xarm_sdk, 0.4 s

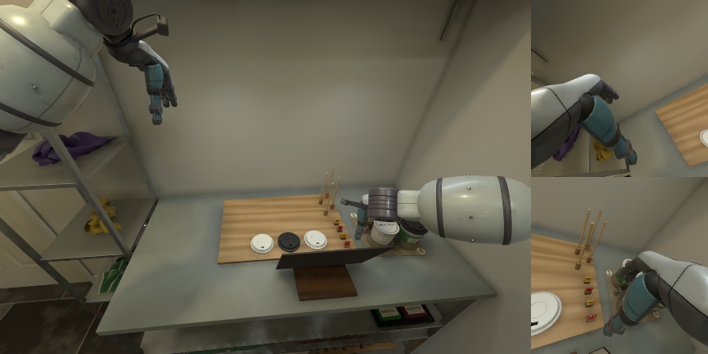R 639 -438 141, 8 -3 -100, 81 -59 8, 108, tips 21 -6 153, 34 122 155, 9 123 154. L 742 196 563, 0 0 -100, -100 0 0, 119, tips 22 14 152, 30 -130 154, 6 -130 154. Base. Camera 139 -11 747, 81 -10 -58, -12 -99 0
right.set_servo_cartesian([639.0, -437.8, 140.7, 175.5, -1.3, 54.1])
right.set_gripper_position(772)
right.move_thumb(20.8, -6.4, 153.4)
right.move_index(33.6, 121.7, 154.9)
right.move_middle(8.7, 122.6, 154.3)
left.set_servo_cartesian([742.5, 195.9, 563.1, 180.0, 0.3, -90.0])
left.set_gripper_position(850)
left.move_thumb(21.5, 13.6, 151.9)
left.move_index(29.9, -129.6, 153.6)
left.move_middle(5.8, -130.1, 154.5)
base.move(0.0, 0.0, 0.0)

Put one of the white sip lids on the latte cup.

right.set_servo_cartesian([646.8, -337.8, 126.5, 176.2, -0.9, 51.6])
right.move_thumb(20.9, -6.5, 153.3)
right.move_index(33.8, 122.3, 154.5)
right.move_middle(8.7, 123.1, 154.4)
left.set_servo_cartesian([742.7, 196.2, 562.0, 179.9, 0.2, -90.0])
